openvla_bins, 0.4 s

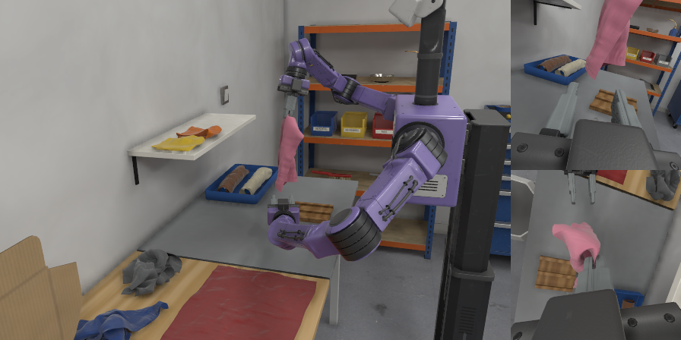R 107 -183 1452, -20 98 7, -97 -18 -19, 2. L 87 97 1415, 3 -39 92, 100 -2 -4, 45. Base. Camera 732, -3 -95 -32

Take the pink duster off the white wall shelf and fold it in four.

128 128 127 130 168 141 0 132 126 133 130 107 120 121 128 128 128
